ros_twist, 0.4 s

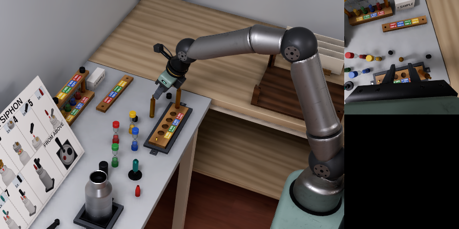R 621 -99 125, 38 -6 -92, -16 -99 0, 34. Camera 126 1301 1354, 23 -71 -67, -93 -37 8

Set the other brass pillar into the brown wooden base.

twist: {linear: {x: 0.029, y: -0.005, z: -0.072}, angular: {x: 0.00, y: 0.00, z: 0.00}}
gripper: {position: 0.034}
